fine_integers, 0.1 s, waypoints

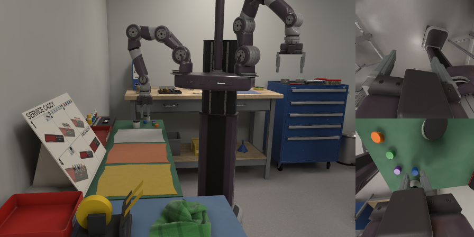R 119 -404 50, 0 1 -100, 46 -89 -1, 29. L 201 403 355, 0 1 -100, -1 -100 -1, 94. Base. Camera 1664 392 431, -91 -34 -22, -35 94 1
11856,-40356,5040,-30444,-7500,33,2908,20099,40304,35487,-31345,139,31,9400,0,0,0

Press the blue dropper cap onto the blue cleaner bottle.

11855,-40418,4484,-30554,-7471,-87,2908,20091,40320,35481,-31406,1,3,9400,-29,-61,10
